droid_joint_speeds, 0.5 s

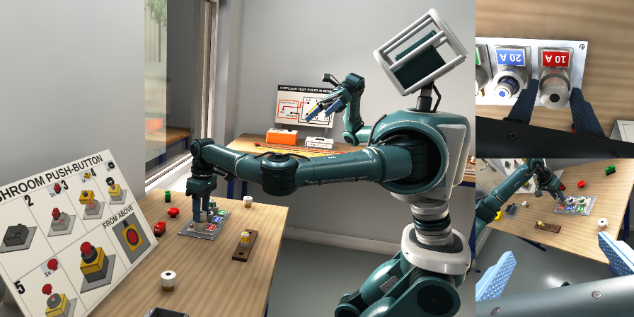R joints 69 45 -23 135 -86 84 45, 350 -88 356, 39 73 -56, 71 -63 -32, 110. L joints 79 37 -78 63 -100 90 -152, 585 289 58, 0 0 -100, -5 100 0, 42. Torso joints 389. Base. Camera 49 1149 506, 43 -87 -25, -89 -45 6

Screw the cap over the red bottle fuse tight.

[0.00, 0.00, 0.00, 0.00, 0.00, 0.00, 0.00, 0.00, -0.04, -0.01, 0.08, -0.01, -0.06, 0.04, 2.08, 0.62, 0.000, 0.000, 0.000, 0.000]
